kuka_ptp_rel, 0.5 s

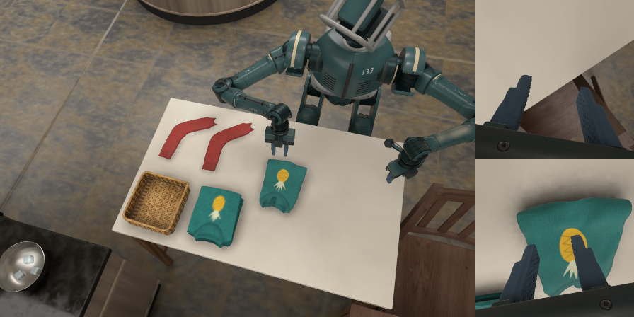R joints 69 53 -59 125 77 -100 61, 410 -194 109, 21 7 -97, -8 100 5, 36. L joints 104 54 -90 107 -79 98 -86, 435 240 164, 0 0 -100, -65 76 0, 50. Torso joints 307. Base. Camera 1095 -58 1407, -42 -20 -88, -28 96 -8

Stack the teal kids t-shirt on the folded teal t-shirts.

R: PTP_REL {A1 -0.06, A2 2.13, A3 0.05, A4 -0.62, A5 1.13, A6 2.21, A7 -22.32}
L: PTP_REL {A1 -0.02, A2 -0.01, A3 -0.01, A4 -0.05, A5 -0.01, A6 -0.01, A7 -0.04}
